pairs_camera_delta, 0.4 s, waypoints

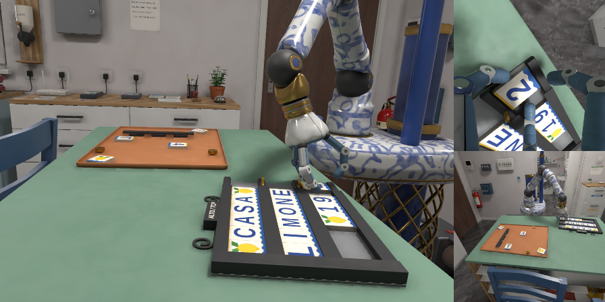R 202 64 748, 34 94 10, 43 -6 -90, 58, tips 0 -38 141, 30 17 138, -33 20 141. Base. Camera 259, 4 -97 -24

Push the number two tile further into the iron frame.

position x=+1 y=+1 z=-9 rotation rx=-4.5 ry=-2.3 rz=+10.3 grip=+2 thumb thumb_x=+0 thumb_y=+0 thumb_z=-1 index index_x=+3 index_y=+2 index_z=+2 middle middle_x=+0 middle_y=-1 middle_z=+0 | base forward=+0 left=+0 turn_left=+0.0
